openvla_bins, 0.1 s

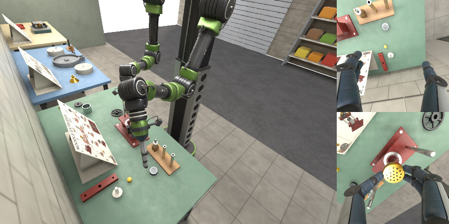R -244 -17 969, -9 75 66, 0 -66 75, 41, tips 0 -28 145, 12 29 147, -12 29 147. L -110 140 612, -9 75 65, 37 63 -68, 126, tips 0 75 145, 12 -74 147, -12 -74 147. Base. Camera 856, 9 -75 -65

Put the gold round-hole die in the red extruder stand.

127 140 138 128 128 128 52 128 128 128 128 128 128 128 128 128 128 128 128 128 128 128 255 128 128 128 128 128 128 128 128 128 128 128 128
